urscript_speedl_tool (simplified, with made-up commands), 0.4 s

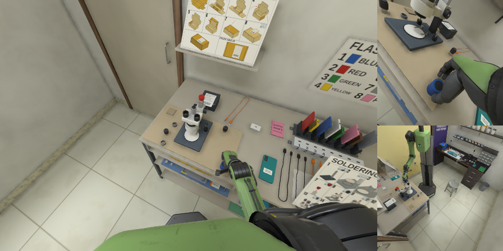R 191 770 293, 0 100 0, 8 0 100, 52, tips 15 13 125, 23 81 125, 6 80 125, -10 40 66. Base. Camera 822, 0 82 58, 100 0 0

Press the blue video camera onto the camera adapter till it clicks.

speedl(in_tool([0.000, 0.000, 0.028, 0.00, 0.00, 0.00]), a=5)
rq_move(116)
set_thumb([0.000, 0.000, 0.000])
set_index([0.000, 0.000, 0.000])
set_middle([0.000, 0.000, 0.000])
set_ring([0.000, 0.000, 0.000])
set_base([0.000, 0.000, 0.000])
